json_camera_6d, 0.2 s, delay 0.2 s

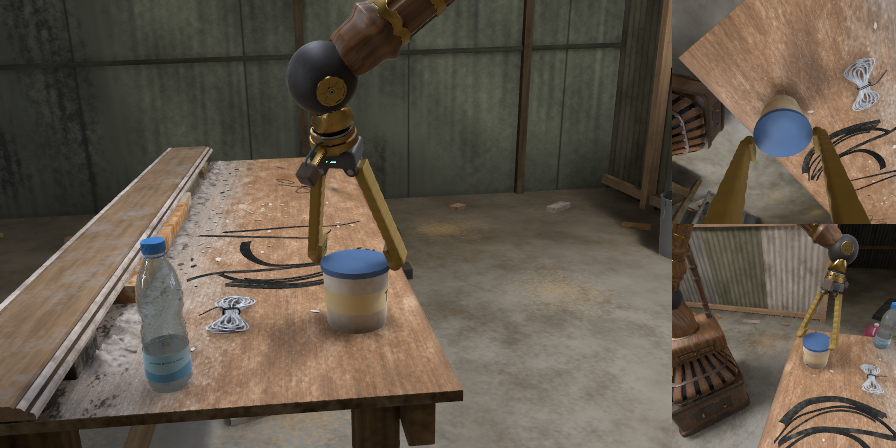R 34 49 1008, 16 76 62, -94 -6 33, 113. Camera 462, -3 -96 -29
{"arm": {"position": [0.034, 0.049, 1.008], "rotation": [-0.289, 0.643, -0.710, -0.943, -0.064, 0.326], "gripper": 0.113}}

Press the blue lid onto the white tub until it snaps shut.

{"arm": {"position": [0.035, 0.067, 1.014], "rotation": [-0.290, 0.642, -0.710, -0.943, -0.065, 0.326], "gripper": 0.106}}
